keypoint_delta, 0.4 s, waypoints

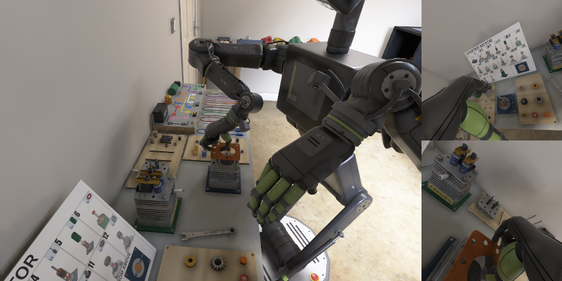R 28 525 705, 0 100 5, -100 0 8, 16, tips 17 24 107, 17 67 108, 6 44 70, -10 40 61, -21 40 56. L 134 313 291, 0 100 0, 94 0 34, 96, tips 15 12 123, 21 -106 124, 4 -106 125, -13 -107 122, -28 -104 102. Base. Camera 652, 1 56 83, 100 -2 0

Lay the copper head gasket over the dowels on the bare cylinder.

R499507501488499501517500498t500502499i501496499m500500500r500500500l500500500 L500500500 B500500500
